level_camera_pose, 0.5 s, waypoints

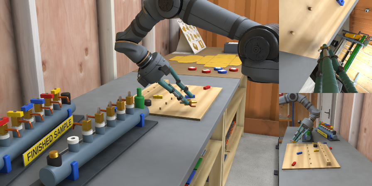R 161 335 1130, 70 70 13, 23 -40 89, 21. Base. Camera 397, -1 27 96, 100 2 0
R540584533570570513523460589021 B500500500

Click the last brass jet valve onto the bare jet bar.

R531576522566573519541444572000
